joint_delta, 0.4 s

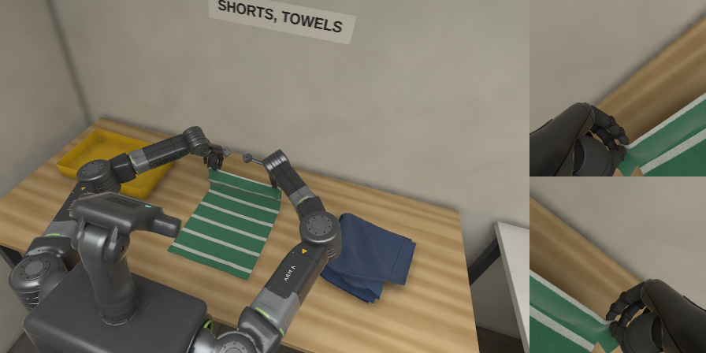R joints 106 19 -106 63 77 -58 50, 690 -108 134, -2 0 -100, 100 1 -2, 0, tips 16 48 121, 26 58 125, 4 59 125, -13 53 122, -27 54 109. L joints 92 23 -79 64 59 -71 44, 689 134 133, -3 0 -100, -100 0 3, 0, tips 16 -47 121, 25 -58 125, 4 -57 125, -12 -51 122, -28 -54 109. Torso joints 235. Base. Camera -166 -300 1010, 70 19 -69, 33 -94 8

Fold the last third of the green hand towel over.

R473479516449559451439500t504527484i494480491m500489495r500500500l500500500 L487478506450546461458500t505472483i495521491m501511495r500500500l500500500
